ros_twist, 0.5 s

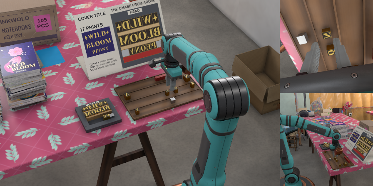R 499 -73 60, 1 1 -100, 100 1 1, 27. Camera -857 647 1378, 69 -29 -66, -40 -92 -1

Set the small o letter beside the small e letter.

twist: {linear: {x: 0.002, y: -0.021, z: -0.004}, angular: {x: 0.00, y: 0.00, z: 0.00}}
gripper: {position: 0.027}
